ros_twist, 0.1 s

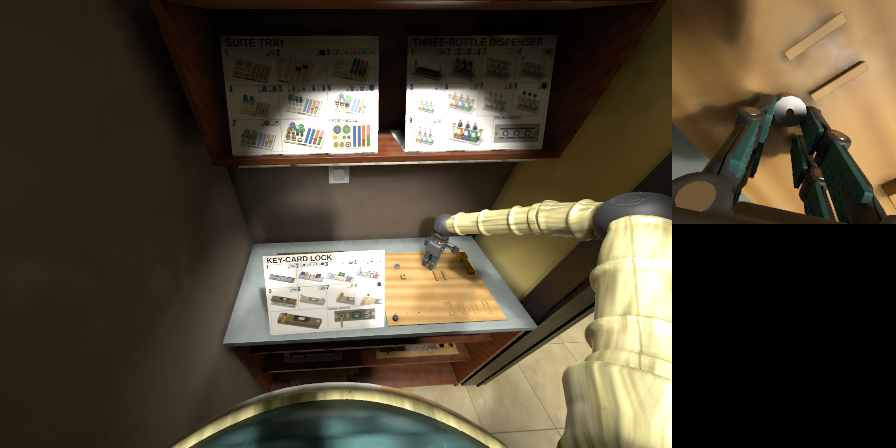R 784 -468 32, 0 0 -100, -64 76 0, 26. Base. Camera 135 -5 844, 76 -3 -65, -5 -100 0

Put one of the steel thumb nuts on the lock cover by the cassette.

twist: {linear: {x: 0.013, y: 0.059, z: 0.120}, angular: {x: 0.00, y: 0.00, z: 0.26}}
gripper: {position: 0.018}
cmd_vel: {linear: {x: 0.000, y: 0.000}, angular: {z: 0.00}}
